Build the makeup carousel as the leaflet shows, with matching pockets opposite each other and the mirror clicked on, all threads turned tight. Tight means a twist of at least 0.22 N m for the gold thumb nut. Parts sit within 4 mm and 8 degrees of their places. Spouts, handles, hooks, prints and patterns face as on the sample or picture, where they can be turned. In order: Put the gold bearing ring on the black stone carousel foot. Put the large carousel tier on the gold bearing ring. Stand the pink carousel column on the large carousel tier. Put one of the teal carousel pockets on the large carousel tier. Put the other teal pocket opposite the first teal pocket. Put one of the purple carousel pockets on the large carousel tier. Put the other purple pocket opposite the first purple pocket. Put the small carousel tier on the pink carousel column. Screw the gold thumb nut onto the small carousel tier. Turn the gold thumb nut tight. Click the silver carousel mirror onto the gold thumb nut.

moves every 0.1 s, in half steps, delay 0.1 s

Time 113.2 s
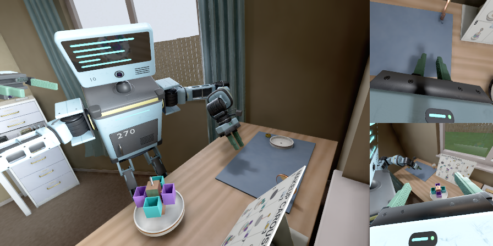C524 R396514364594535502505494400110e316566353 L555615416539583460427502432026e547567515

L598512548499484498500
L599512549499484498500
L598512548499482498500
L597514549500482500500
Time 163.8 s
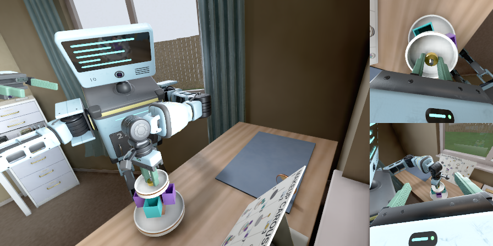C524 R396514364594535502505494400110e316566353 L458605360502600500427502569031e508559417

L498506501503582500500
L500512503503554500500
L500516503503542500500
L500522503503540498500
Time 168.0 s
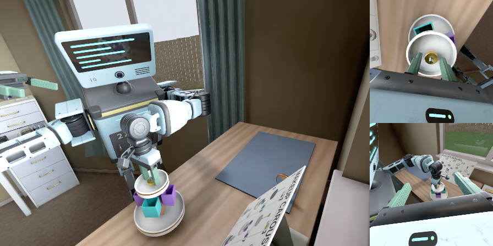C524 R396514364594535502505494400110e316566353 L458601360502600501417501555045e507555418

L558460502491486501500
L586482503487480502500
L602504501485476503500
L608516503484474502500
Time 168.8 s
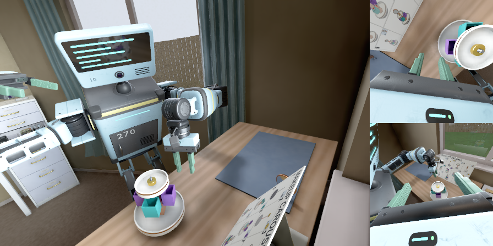C524 R396514364594535502505494400110e316566353 L495598361502598481404507526037e533557439

L608514503482474503500
L608514503482474503500
L608516503484474502500
L607514502484476502500
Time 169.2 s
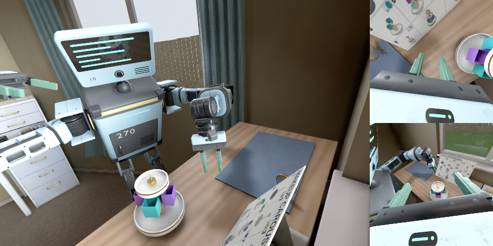C524 R396514364594535502505494400110e316566353 L519601362505595470400507506037e541561452

L609512501482476503500
L610514502482474503500
L611514504482474503500
L610514505484474502500
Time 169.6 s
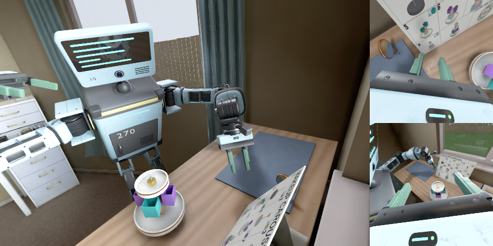C524 R396514364594535502505494400110e316566353 L542604363510591459401504486037e545565462

L610514502484474502500e509508530
L608520503483474500500
L607522505483474497500
L600532505487476495500
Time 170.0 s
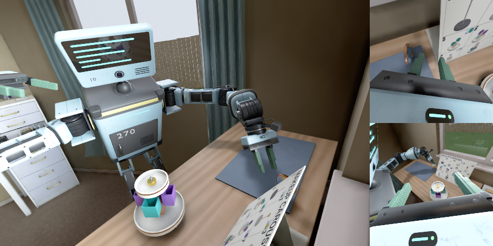C524 R396514364594535502505494400110e316566353 L566608364517585451405501467037e547568467

L586538503489480495500
L553542502492486496500
L522538499496494498500
L504524499
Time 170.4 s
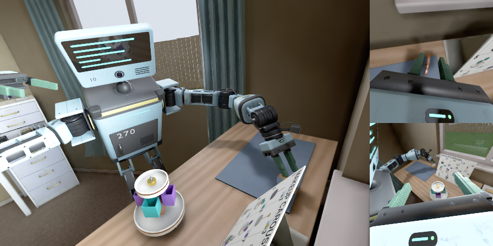C524 R396514364594535502505494400110e316566353 L581616364526581448410501456037e547572467

hold
hold
hold
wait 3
L500516500
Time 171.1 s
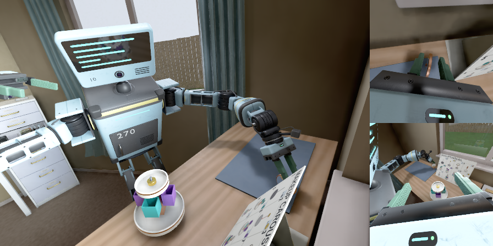C524 R396514364594535502505494400110e316566353 L581618364526581448410501456037e547573467

L500536500
L500550500
L500552500
L500546500
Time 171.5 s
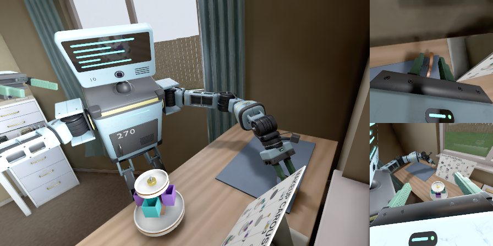C524 R396514364594535502505494400110e316566353 L581625364526581448410501456037e546576467

L501536502
L500518500
hold
L500500500
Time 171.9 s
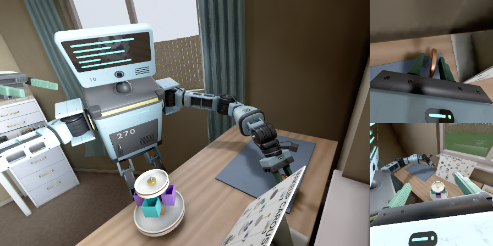C524 R396514364594535502505494400110e316566353 L581632364527581448410501456037e546579467

L500500500498500501463
hold
L500500500500500500500
hold
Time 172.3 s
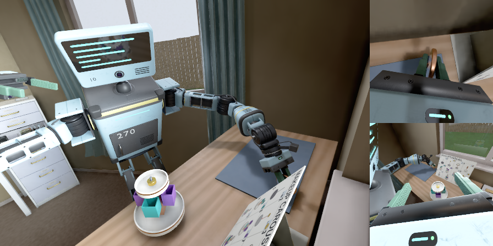C524 R396514364594535502505494400110e316566353 L581632364526581447410500456008e546579467

hold
hold
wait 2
L500480500
L497456500
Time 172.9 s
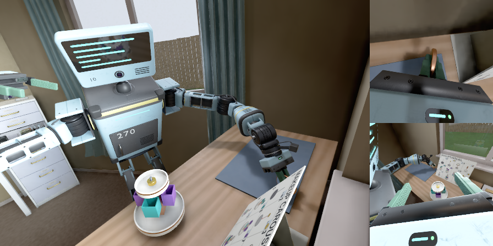C524 R396515364594535502505494400110e316566353 L581630364526581448410501456008e546578467

L487428499500506500500
L474416499500512500500e508460511
L458410496500520500500
L440416496500528500500
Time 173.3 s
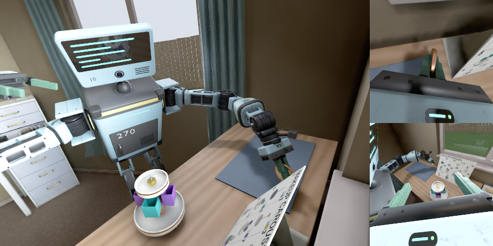C524 R396514364594535502505494400110e316566353 L576613364522581445407500463008e547571469

L430422496500532500500
L425428495500534500500
L422440494501536502500
L420452496501538502500
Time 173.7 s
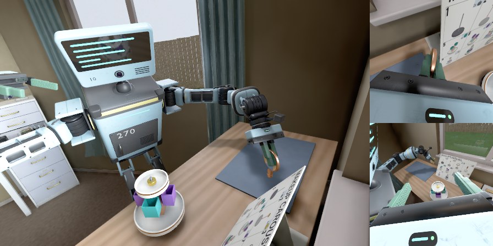C524 R396514364594535502505494400110e316566353 L560598363507581442401500488008e548566470

L420464496500538500500
L419472494500536500500
L419480494500536500500
L420484496500538500500
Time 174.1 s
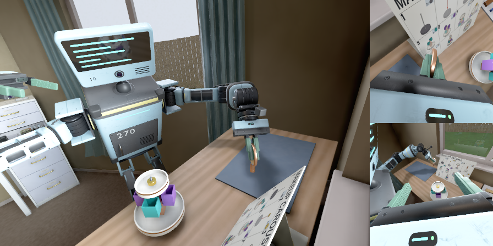C524 R396514364594535502505494400110e316566353 L543592361491581442401500515008e547565468

L420484498500538500500
L420482498500536503500e496490484
L420484498501536502500e493494476
L422484497500538500500e491496474
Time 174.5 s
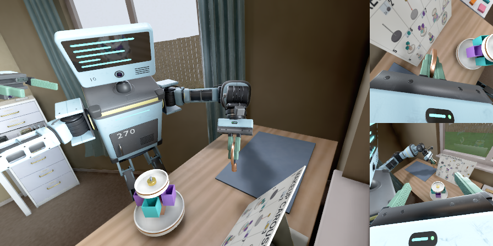C524 R396514364594535502505494400110e316566353 L525588361475581447409500542008e546564464

L422484497500538500500
L423484499500536500500
L420482498500536500500
L421484500500538500500
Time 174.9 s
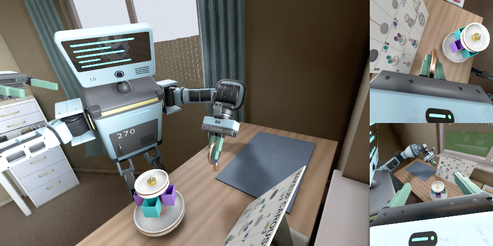C524 R396514364594535502505494400110e316566353 L508585361462581456424500565008e544563457

L423484499500538500500
L423482499500536500500
L423482499500536500500
L422484502501536502500
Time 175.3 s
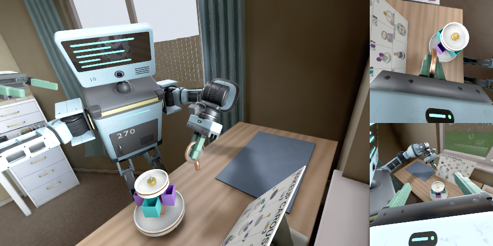C524 R396514364594535502505494400110e316566353 L492581360451581468445500584008e539562448

L424484500501536502500
L424484500500536500500
L424484500500538500500
L424484500500538500500
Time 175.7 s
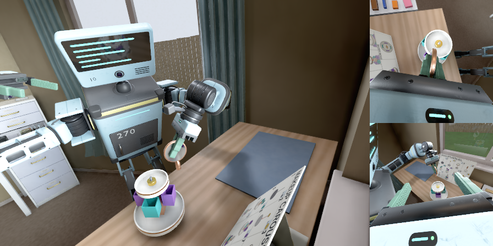C524 R396514364594535502505494400110e316566353 L475578361444581483470499595008e531561437

L424482500498536501500
L427484501498536501500
L430496501500534500500
L434508501500532500500
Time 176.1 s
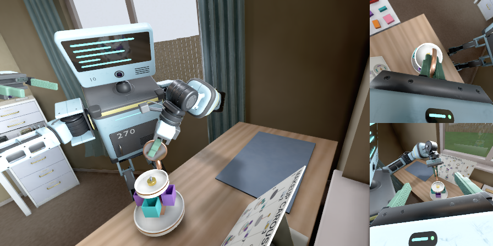C524 R396514364594535502505494400110e316566353 L459575361441581499497499600008e521559427

L458522500500520500500
L483530500500508500500
L498522501500502500500
hold
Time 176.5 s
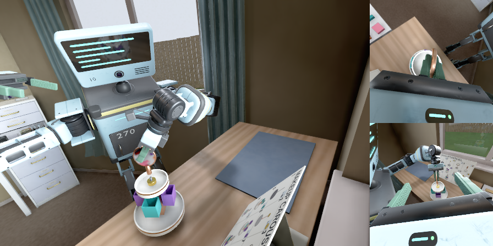C524 R396514364594535502505494400110e316566353 L453580361441581505507499600008e517562424

hold
hold
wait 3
L499510498
L499518498
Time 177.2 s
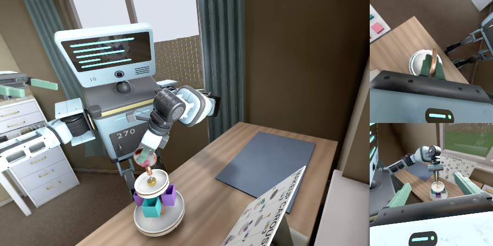C524 R396514364594535502505494400110e316566353 L453580361441581504506499600008e517562424

L499522498
L502518499
hold
hold
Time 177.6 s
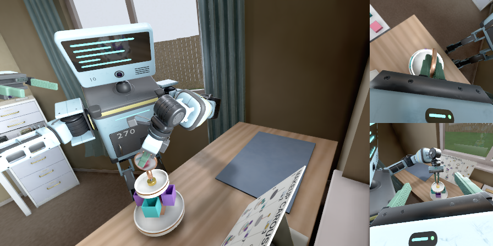C524 R396514364594535502505494400110e316566353 L453585360442581505506499600008e518564424

hold
hold
L498508501
L497518500
L497522500
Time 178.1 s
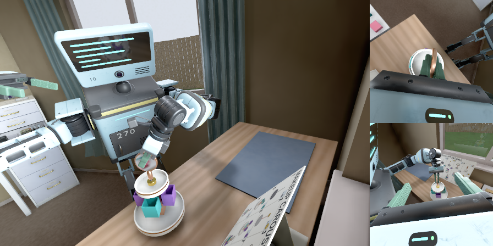C524 R396514364594535502505494400110e316566353 L453586361442581505506499600008e518565424

L496524501e502508503
L494532499e502512503
L493538500e504514502
Le504518502
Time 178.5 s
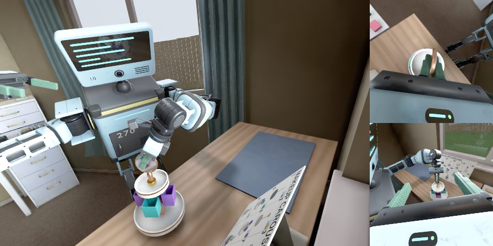C524 R396514365594535502505494400110e316566353 L453586360442581504506499600008e518564424

hold
L496528501
L497520500
L500510500
L500504500
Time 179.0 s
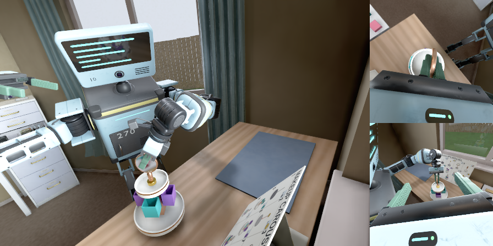C524 R396515364594535502505494400110e316566353 L453586360441581504506499600008e518564424

L500502500
hold
hold
L500498500
L500496500
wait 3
L500498500
L500500500500500500527
hold
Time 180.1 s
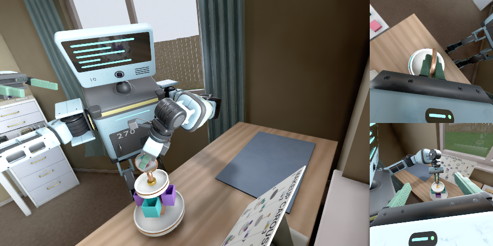C524 R396514364594535502505494400110e316566353 L453586360441581505506499600011e518564424

hold
hold
hold
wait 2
L514484500
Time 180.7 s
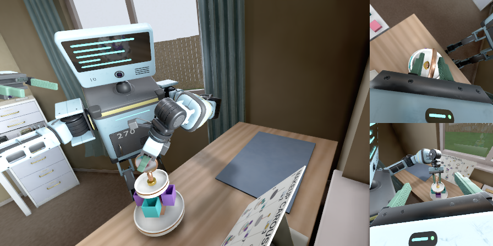C524 R396514364594535502505494400110e316566353 L453586360441581505506499600035e518564424

L530464498
L549446497
L566442497
L587454494
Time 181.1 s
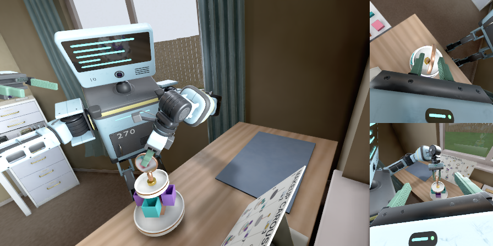C524 R396514364594535502505494400110e316566353 L461577360441581505506499600035e520558426

L600472492
L600486492
L594490494
L574494496
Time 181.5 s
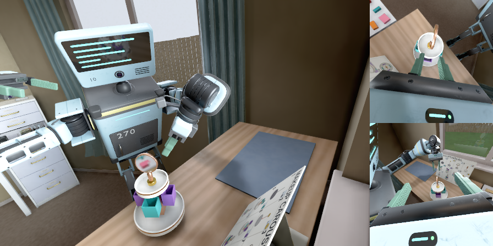C524 R396514364594535502505494400110e316566353 L482571359441580505507499600035e522555428

L548496498
L523498498
L506500498
hold
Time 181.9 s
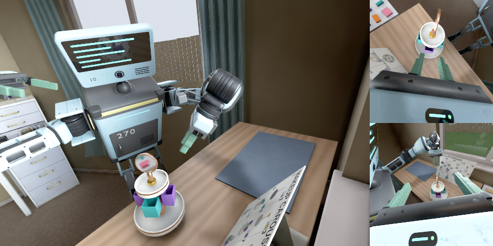C524 R396514364594535502505494400110e316566353 L491571358441580505507499600035e522554428

hold
hold
hold
hold
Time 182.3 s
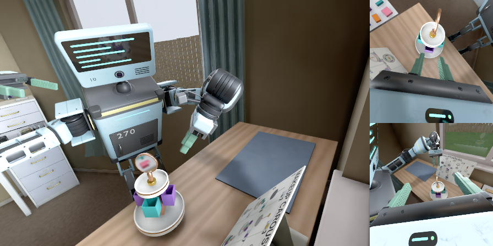C524 R396514364594535502505494400110e316566353 L491571358441581505507499600035e522554428

hold
hold
hold
hold
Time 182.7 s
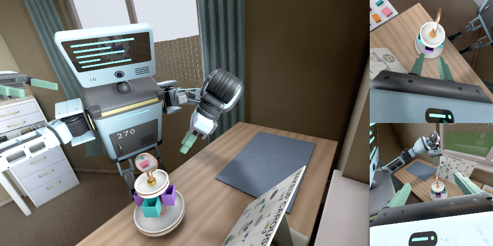C524 R396514364594535502505494400110e316566353 L490571358441581505507499600035e522554428

hold
hold
hold
hold
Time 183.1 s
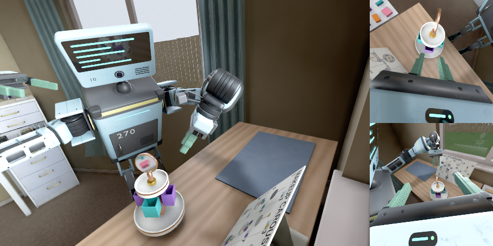C524 R396514364594535502505494400110e316566353 L490571358441581505507499600035e522554428

done
